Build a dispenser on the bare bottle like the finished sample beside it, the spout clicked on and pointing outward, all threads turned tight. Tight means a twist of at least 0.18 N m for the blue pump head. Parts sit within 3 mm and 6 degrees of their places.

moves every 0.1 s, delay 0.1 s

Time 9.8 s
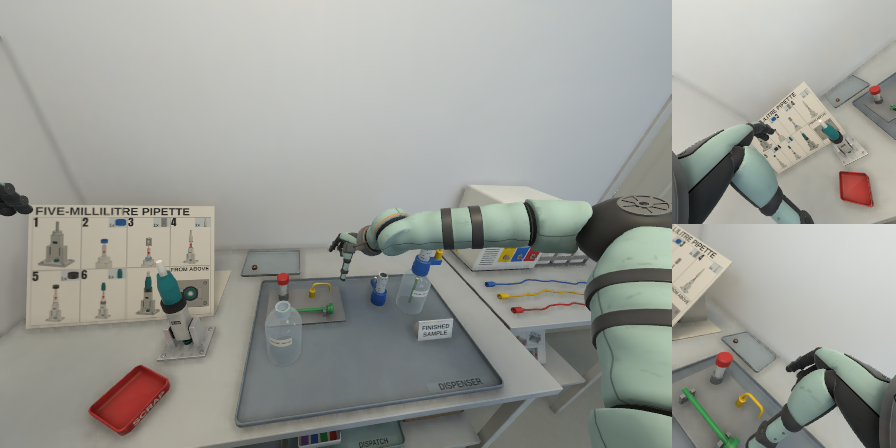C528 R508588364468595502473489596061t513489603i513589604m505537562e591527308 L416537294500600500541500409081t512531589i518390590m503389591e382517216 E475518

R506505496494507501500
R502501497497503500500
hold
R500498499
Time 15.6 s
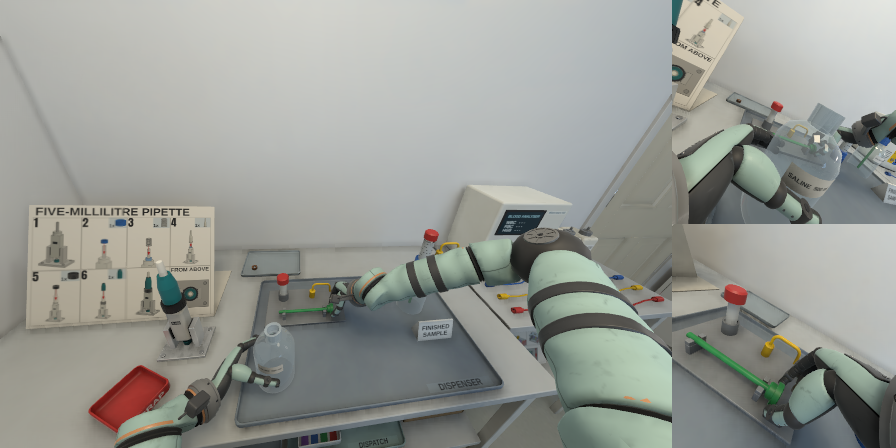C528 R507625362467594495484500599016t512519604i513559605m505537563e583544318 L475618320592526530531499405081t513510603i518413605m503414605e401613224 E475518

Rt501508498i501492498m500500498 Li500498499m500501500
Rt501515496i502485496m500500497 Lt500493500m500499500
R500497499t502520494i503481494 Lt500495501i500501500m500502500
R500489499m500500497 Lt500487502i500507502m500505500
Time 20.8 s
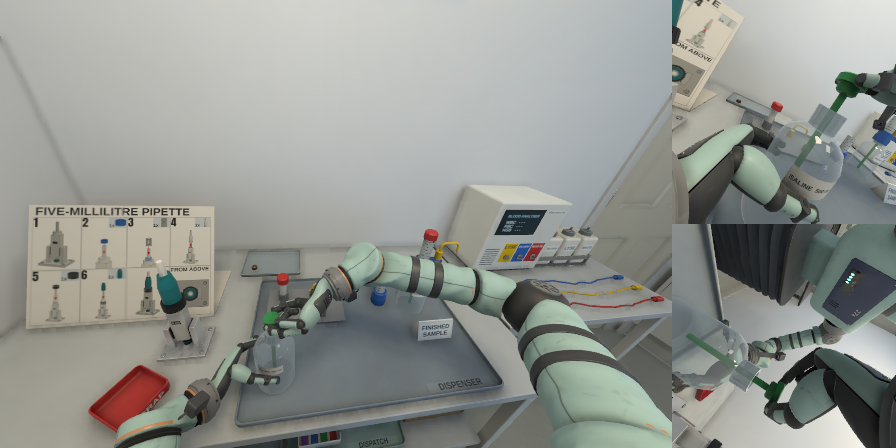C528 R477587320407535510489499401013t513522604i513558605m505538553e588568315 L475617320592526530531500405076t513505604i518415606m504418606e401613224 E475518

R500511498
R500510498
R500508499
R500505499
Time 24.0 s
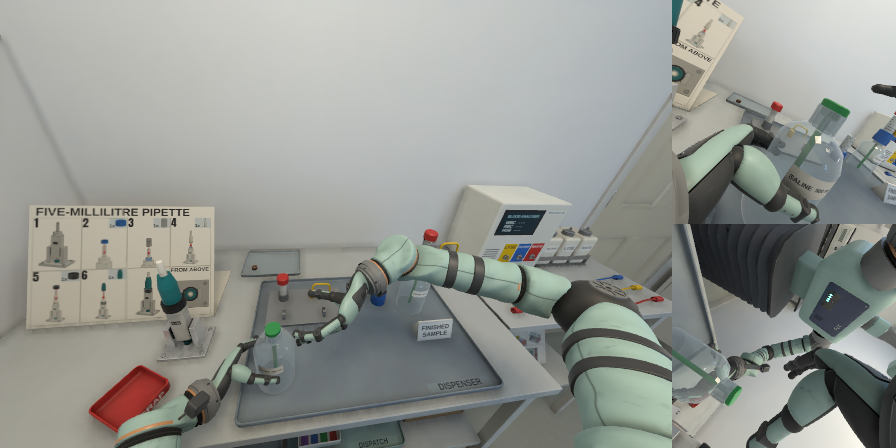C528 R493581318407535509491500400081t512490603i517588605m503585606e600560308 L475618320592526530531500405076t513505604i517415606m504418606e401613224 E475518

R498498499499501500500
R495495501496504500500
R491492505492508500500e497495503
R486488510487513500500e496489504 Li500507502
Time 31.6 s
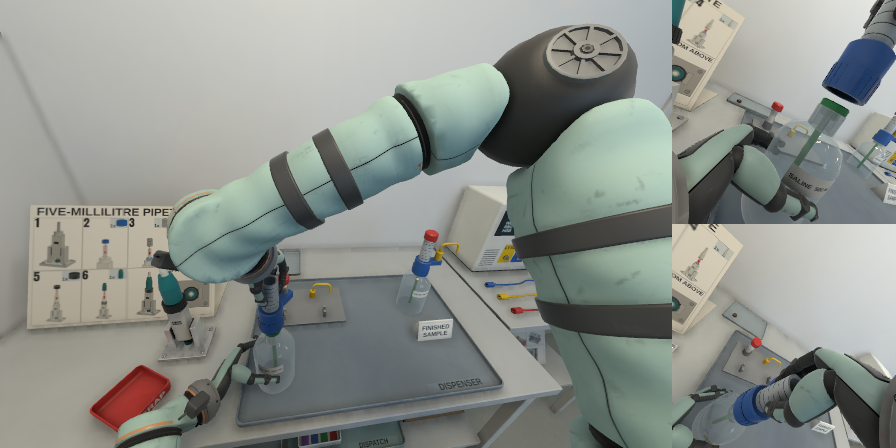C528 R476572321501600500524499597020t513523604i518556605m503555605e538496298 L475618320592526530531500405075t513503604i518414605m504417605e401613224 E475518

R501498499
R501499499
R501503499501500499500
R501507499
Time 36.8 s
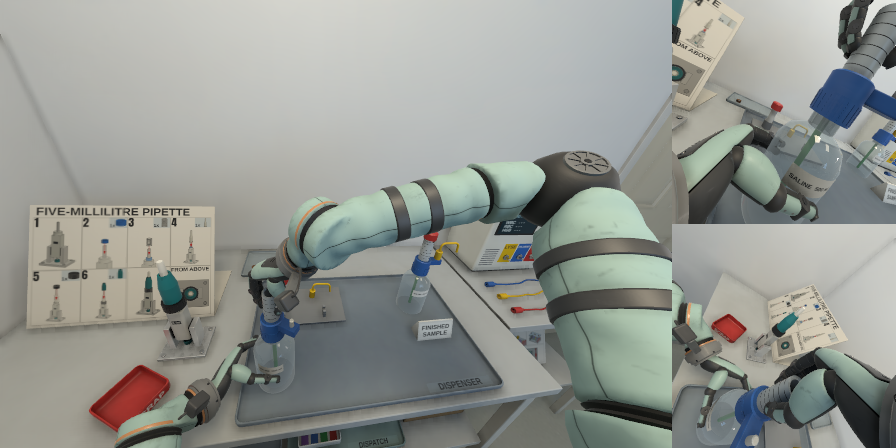C528 R476579320500600500418500558020t513522604i518554605m504555605e568517313 L475618320592526530531500405075t513503604i518414605m504417605e401613224 E475518

R499498501501550500500
R500498500501550500500
R500498500501551500500
R500498500501550499500
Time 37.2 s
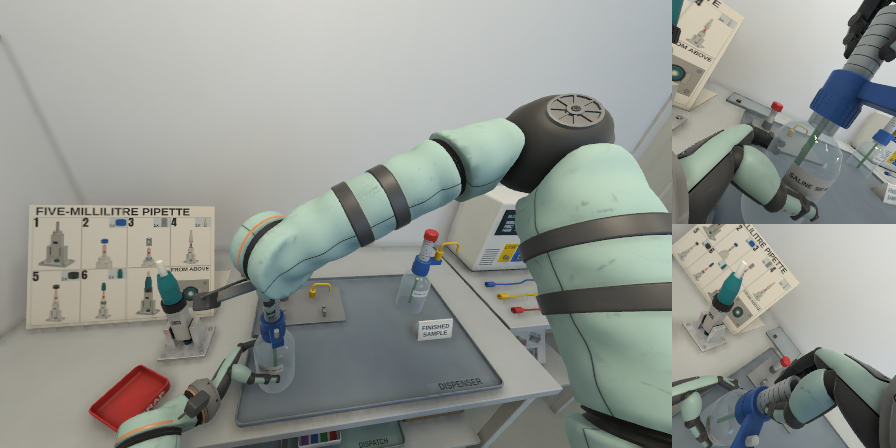C528 R476579321500600500480500598020t513522604i518554605m504555605e551504307 L476618320592526530531499405075t513503605i518414605m504417605e401613224 E475518

R500499500500547499500
R500499499500543500500
R501498499500534500500
R501498499500524500500t503518495i500489497m500493498 Lt500465498m500515500
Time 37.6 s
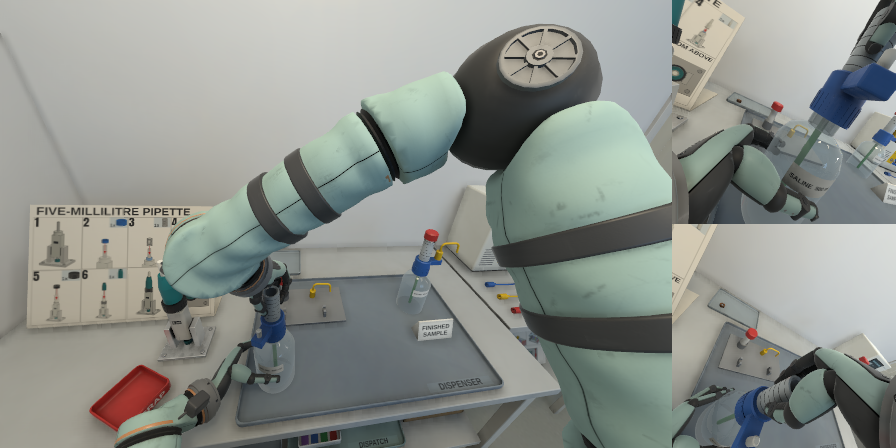C528 R476579321500600500545500589020t513522604i517554605m504555605e531497296 L476618320592526530531499405075t513503605i518414605m504417605e401613225 E475518

R501498499500513500500t501506499i500496499m500498499
Rt500499500i500501500m500501500
R501499499500498500500t500499500m500501500
R501499499500495500500t500499500i499502500m500502500
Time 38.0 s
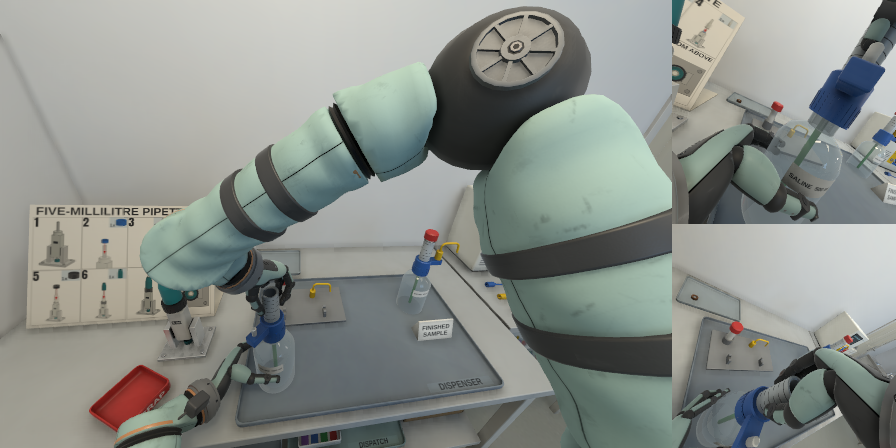C528 R476579321500600500559500581023t512520604i518555606m503557605e525496292 L476618320592526530531499405075t513503605i518414605m504417606e401613224 E475518

R501498499500489500500t500498500i500502500m500502500
R501498499500480500500t500495500i500507500m500506500
R501499499500470500500t500494500i500507500
R501499499500462500500t500496500
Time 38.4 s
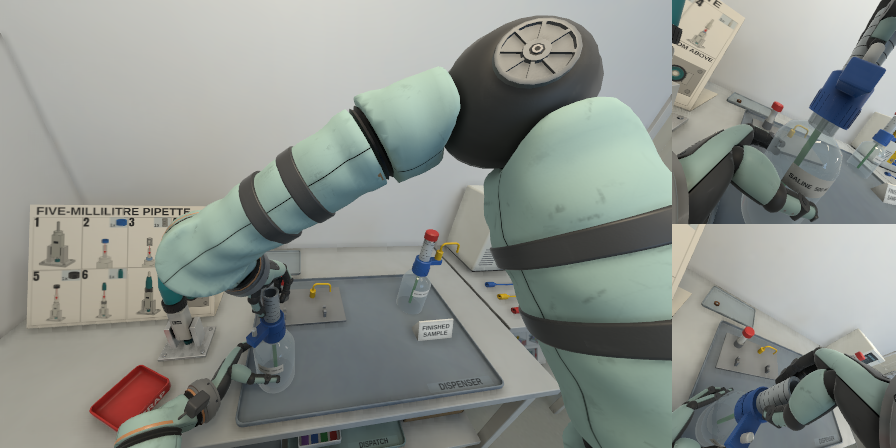C528 R476579321500600500539500592030t512517604i518560606m503560606e530496295 L476618320592526530531499405075t513503605i518414605m504417606e401613224 E475518

R501499499499456500500t500499500
R501499498499453500500
R502499499500452500500
R501498499500451501500
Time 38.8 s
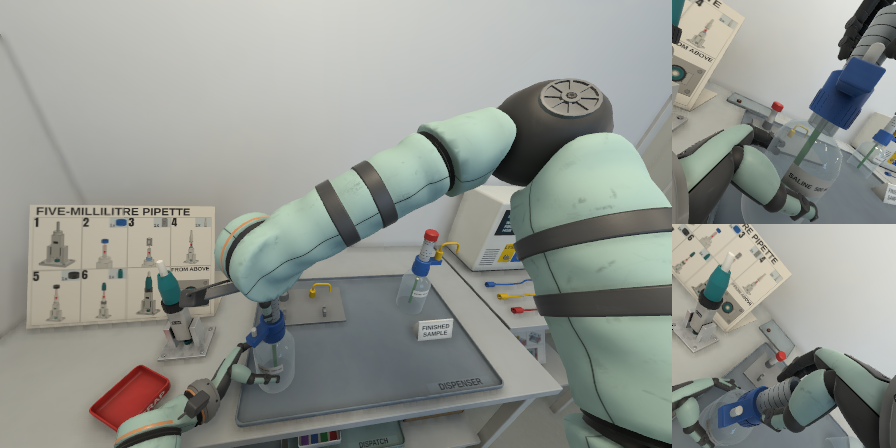C528 R476579321501600500473500596036t512515604i517564606m503563606e547502305 L475618320592526530531499405075t513503605i518414605m504417606e401613224 E475518

R501498499499451501500
R502499498499451500500
R502499499500451500500
R501499499499451501500
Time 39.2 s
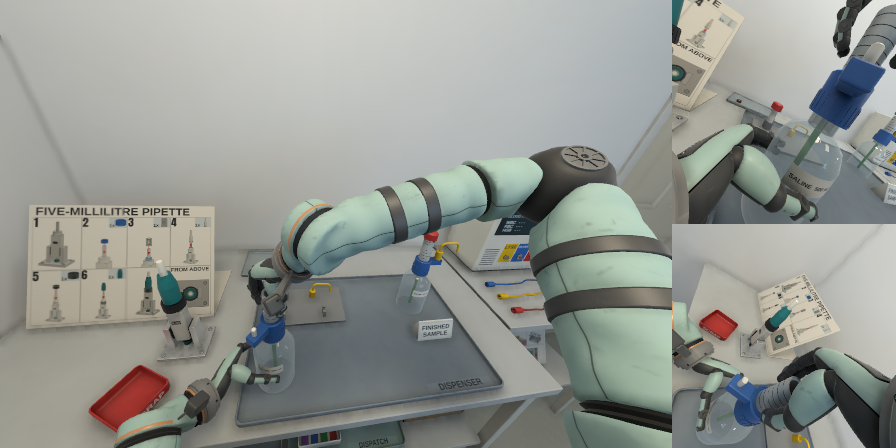C528 R476579320501600500420501560036t512515604i517564606m503563606e566515313 L475618320592526530531499405075t513503605i518414605m504417606e401613224 E475518

R501499499499451501500
R501498500499452501500t500504500i500496500m500496500
R500498499499454500500t500506500i500494500m500494500
R500499498499458500500
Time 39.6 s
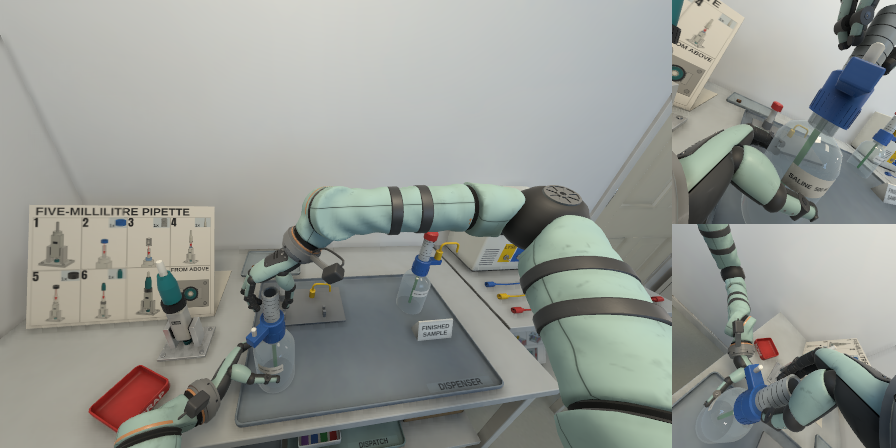C528 R477579321500600501402500482033t512516605i517562606m503562606e572528318 L475618320592526530531499405075t513503605i518414605m504417606e401613224 E475518

R500499499499466501500t500505500i500494500m500494500
R500499499500475501500t500504500i500494500m500494500e483510506
R500499499500487500500t500499500i500494500m500494500
Rt500505499i500496499m500498499
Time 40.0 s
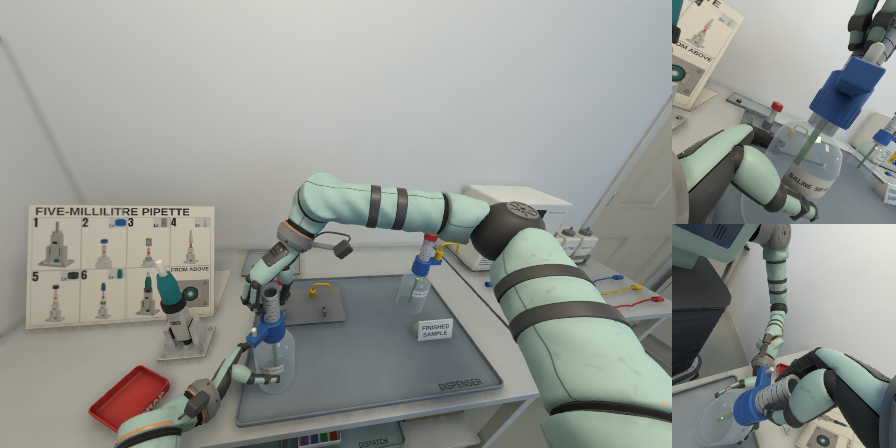C528 R477579320499600500418499442024t513520605i517557606m503556606e566536321 L476618320592526530531499405075t513503605i518414605m504417606e401613224 E475518

Rt501515496i500491497m500497498
Rt502525492i500487495m500495497
Rt502526491i500485494m500493497
R501498499i499483494m501492497
hold
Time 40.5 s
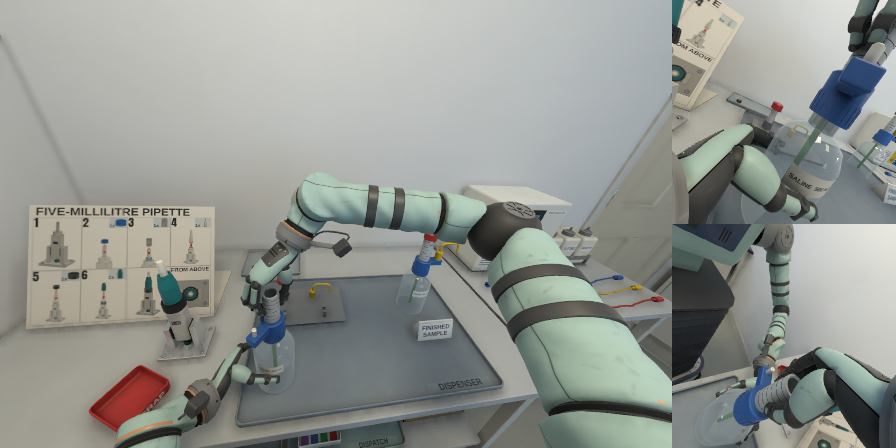C528 R477579321499600500420499440021t513522604i518556606m503554605e565536322 L475618320592526530531499405075t513503605i518414605m504417606e401613224 E475518

R502498498
Rm500492497
hold
hold
R500498499500509500500
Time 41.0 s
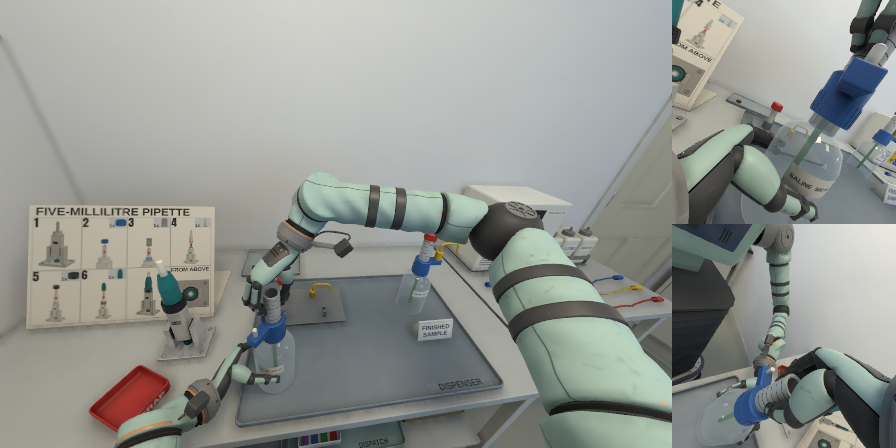C528 R477579320499600500420499440020t513522604i518556605m503554605e565536322 L476618320592526530531500405075t513503605i518414605m504417606e401613224 E475518

R500498499500520500500
R501499499501530500500
R501499499501538500500 Lt502465498
R501498498500545500500
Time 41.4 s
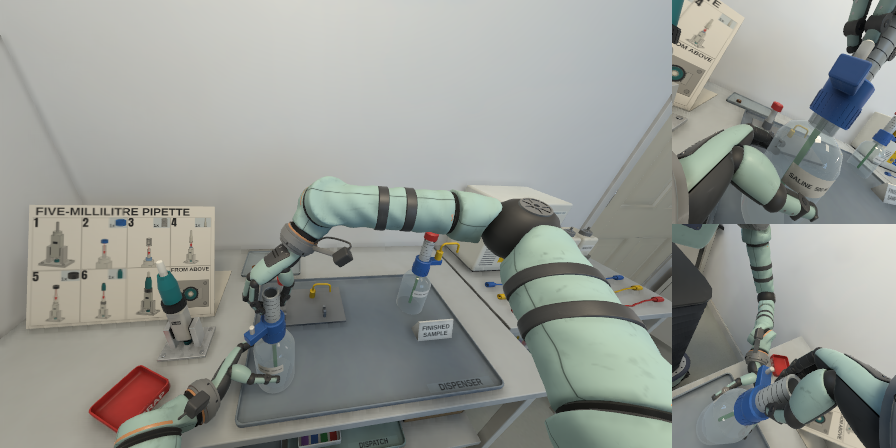C528 R477579320500600500410500457020t512522604i518556605m503554605e570533320 L476618320592526530531499405075t513503605i518414605m504417606e401613224 E475518

R500499498500549500500e502466486
R500499499500549500500
R500498499500549500500
R500498499501550500500
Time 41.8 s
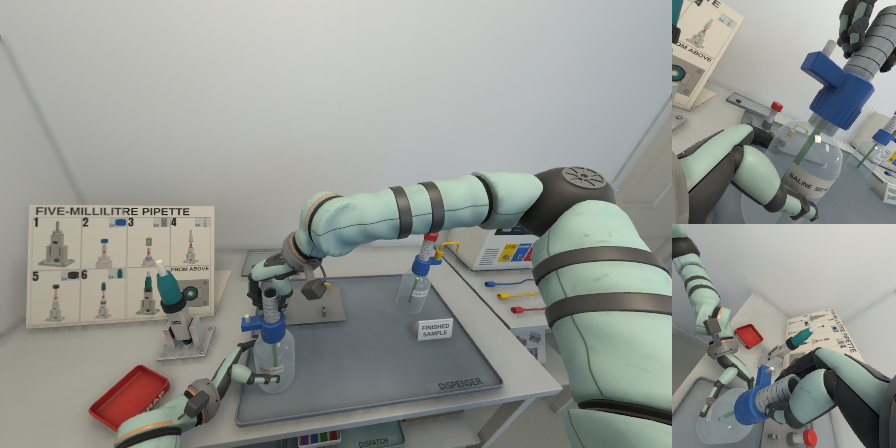C528 R477579320500600500405500532020t511522604i518556605m503554605e571520314 L476617320592526530531500405075t513503605i518414605m504417606e401613224 E475518

R500498499501551500500t505524492e461469488
R500498499501550500500
R500498498501550499500
R500498499501551499500e444471473
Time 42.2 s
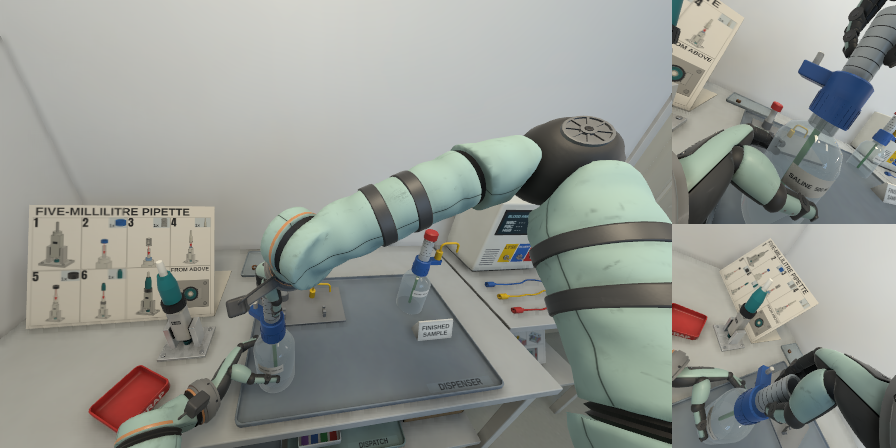C528 R477579321500600499453500588020t512522604i518556605m503554605e557507309 L475618320592526530531500405075t513503605i518414605m504417606e401613224 E475518

R500498499501550499500
R500498499501547499500
R500498499501543499500
R500498499501534500500
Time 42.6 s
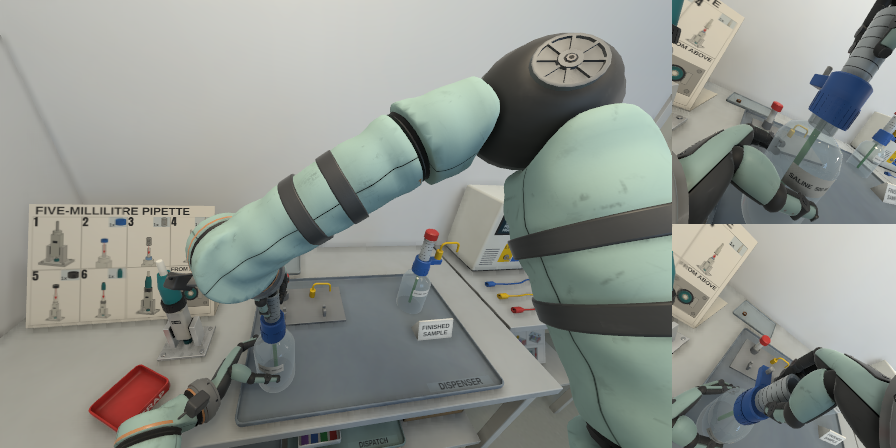C528 R477579321500600500525500597020t513522604i518556605m503554605e535496297 L476617320592526530531500405075t513503605i518414605m504417606e401613224 E475518

R501498499501525500500t503519494i499487496m500494498
R501498499500513499500t501506499i500495499m500498499
R501498500t500499500i500501500m500501500
R501498500500499500500t500499500i500501500m500501500
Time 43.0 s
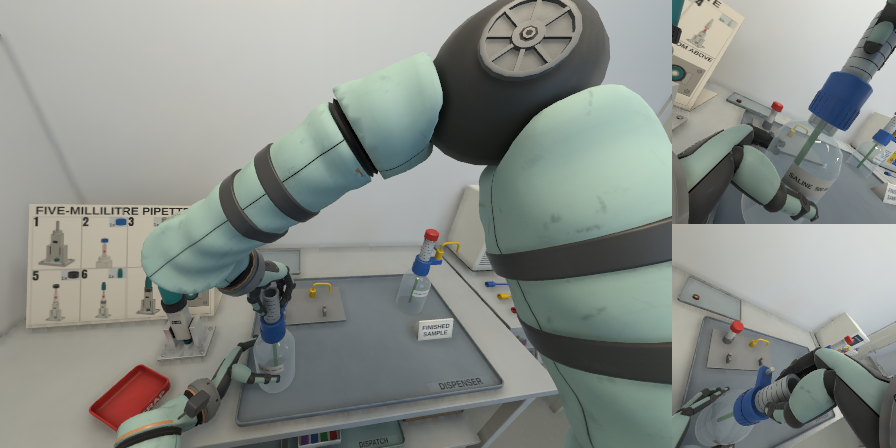C528 R477579321500600500558500581021t513522604i517556605m503554605e525495291 L476617320592526530531499405075t513503605i518414605m504417606e401613224 E475518

R501498499500496500500t500499500i500502500m500502500
R501498499500488500500t500498500i500502500m500502500
R501499499500480500500t500495500i500505500m500507500
R501499499500470500500t500494500i500506500m500507500
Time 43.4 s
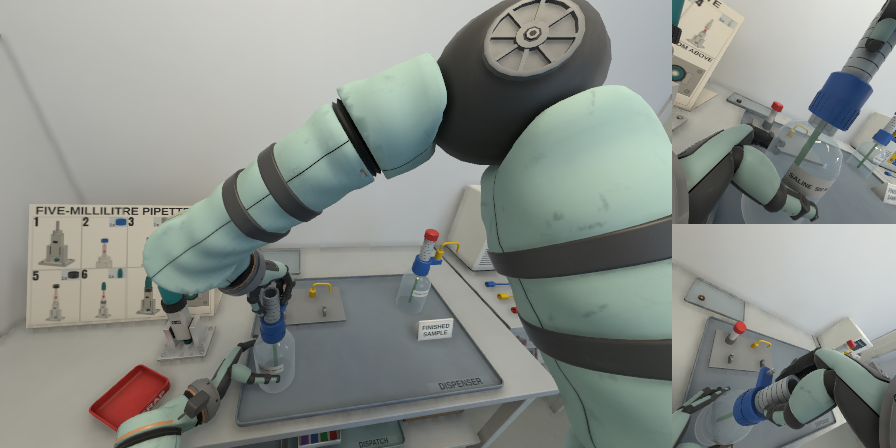C528 R477579321501600500552500585026t512519605i518558606m503557605e527495292 L476617320592526530531500405075t513503605i518414605m504417606e401613224 E475518

R501499499500462501500t500496500i500504500
R502499499499456501500t500499500
R502499499499453500500m501501500
R502499499500452500500
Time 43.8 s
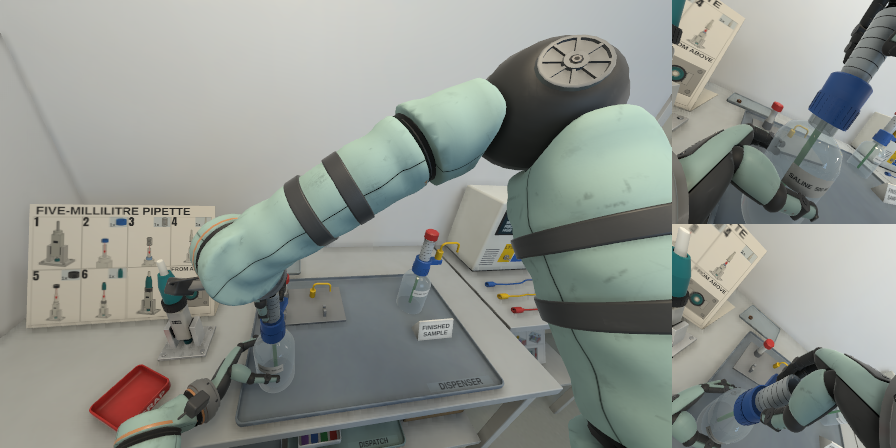C528 R477579320501600500500500600036t512514605i518563606m503563605e542498301 L476617320592526530531500405075t513503605i518414605m504417606e401613224 E475518

R501499499500452501500
R501499499500451501500
R502499499499451500500
R502499499499451500500
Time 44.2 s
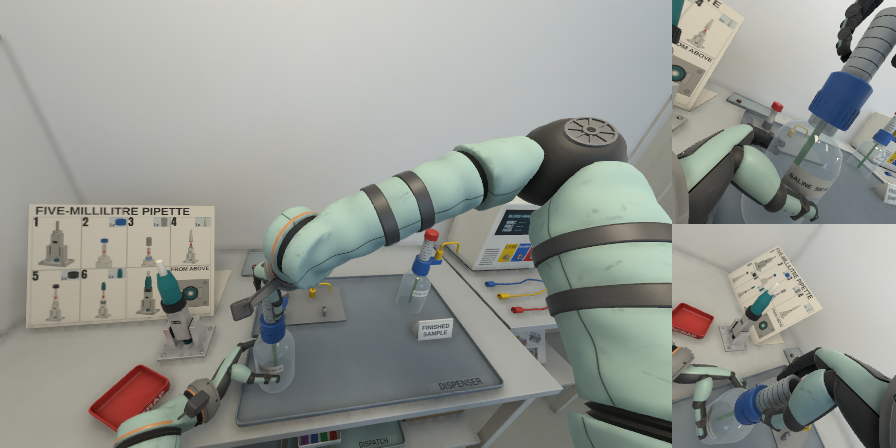C528 R477579320500600501432500574036t512515605i518563606m504564606e563510311 L475617320592526530531500405075t513503605i518414605m504417606e401613224 E475518

R501499499499451501500
R500499500499451501500
R500499500499452501500t500503500i500496500m500497500
R500499499499454500500t500506500i500494500m500494500
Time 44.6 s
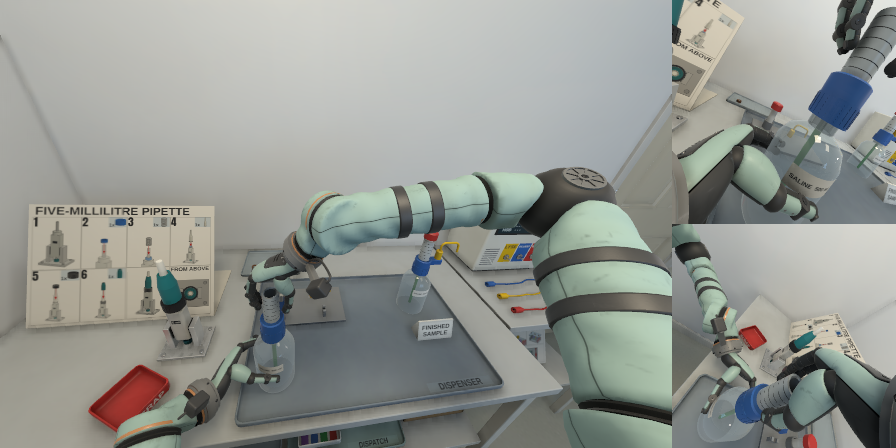C528 R477579320501600501402501518036t512515605i518563606m504564606e572523315 L475617320592526530531500405075t513503605i518414605m504417606e401613224 E475518

R500499499499457500500i500493500
R499499498499466501500t500505500i500493500m500494500
R500499498500476501500t500505500i500498500m500494500
R501498499501486500500t500500499m500494500
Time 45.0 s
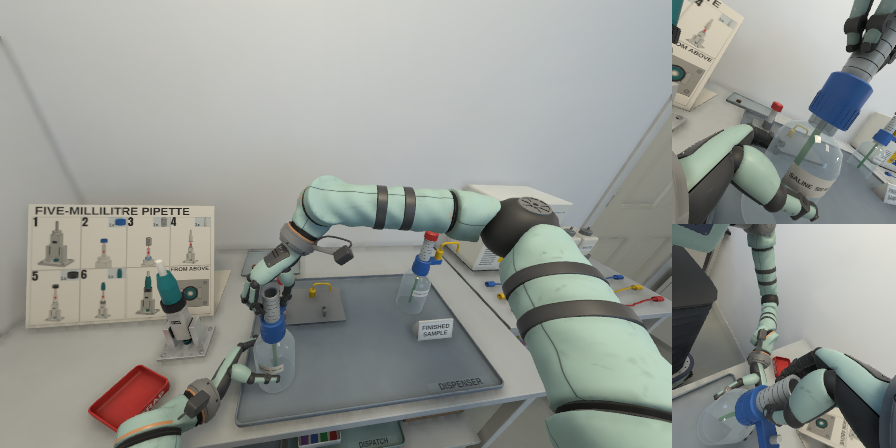C528 R477579320500600500414499449025t513520605i518558606m504558606e568534320 L476617320592526530531500405075t513503605i518414605m504417606e401613224 E475518

Rt500505499i500494499m500498499
R500499499t500513497i500488497m500496498
Rt501519495i499486496m500495497
Ri499488496
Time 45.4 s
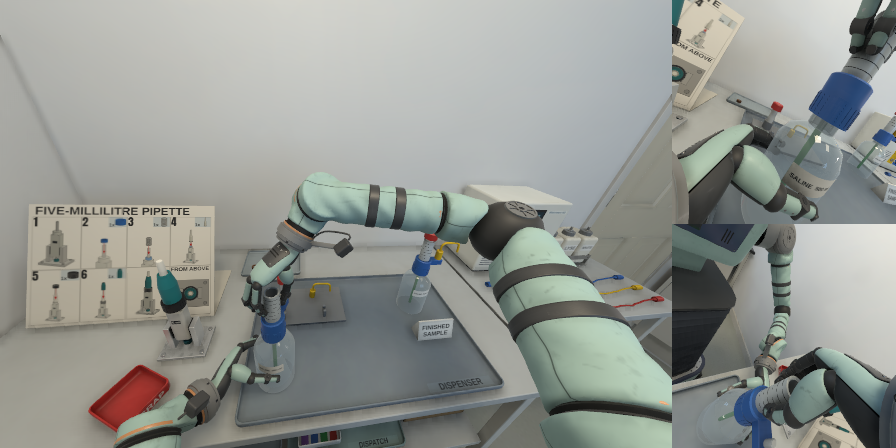C528 R477579320499600500421500439023t513520605i518556606m504556606e565536321 L476617320592526530531500405075t513503605i518414605m504417606e401613224 E475518

Rt501518495i499487496m500494498
hold
R500499499
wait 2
R500499499500509500500e504495498
R500499499500520500500
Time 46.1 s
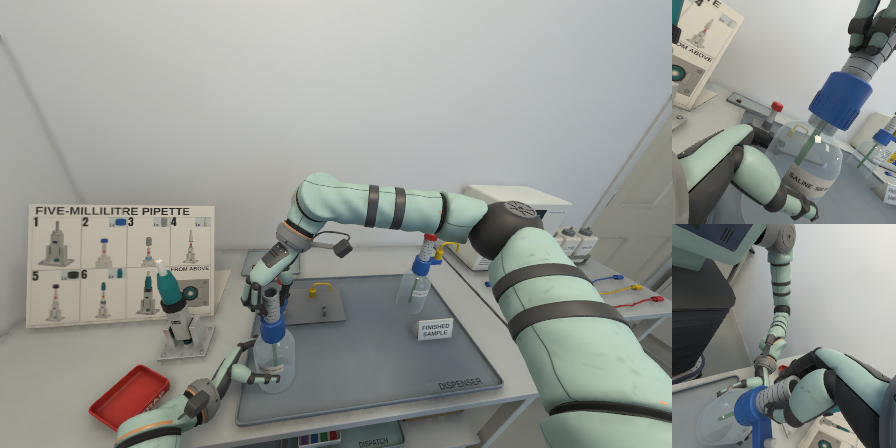C528 R477579320500600500421500439021t513522605i518554606m503555605e565536322 L476617320592526530531499405075t513503605i518414605m504417606e401613224 E475518

R500499499500530500500t501519494i499486496
R500499499500538500500
R500499499500544500500
R499499499500547500500t503522493i498485495m501493497e501464485
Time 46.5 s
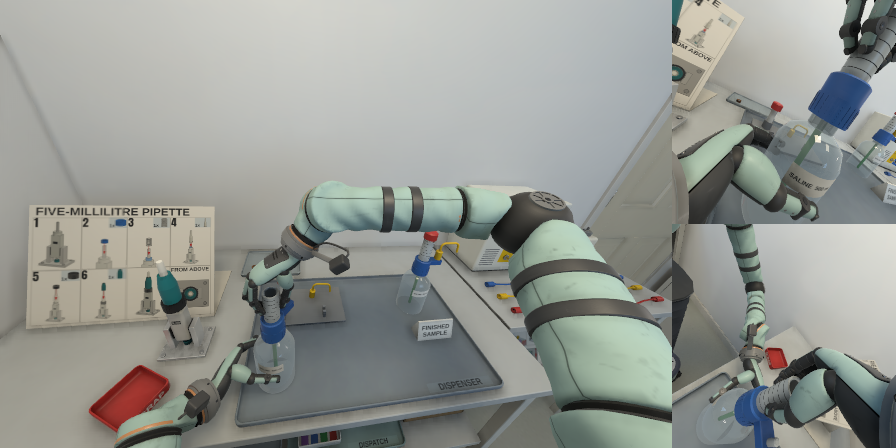C528 R477579320500600500402500478020t511522604i518554606m503555605e571530318 L475618320592526530531499405075t514503605i518414605m504417606e401613224 E475518

R499500499500548501500t504524492i498484494m501492497
R499499500500549500500t505525491
R499499500500549500500i499483494
R499499501501549500500
